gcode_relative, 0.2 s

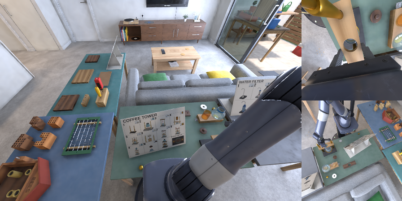R 261 -360 187, 0 -1 -100, 100 1 0, 58. Base. Camera 18 146 845, 66 -5 -75, -8 -100 0

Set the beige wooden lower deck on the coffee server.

G91 G1 X-0.1 Y-0.4 Z-26.3 A0.0 B0.0 C0.0 S47.6
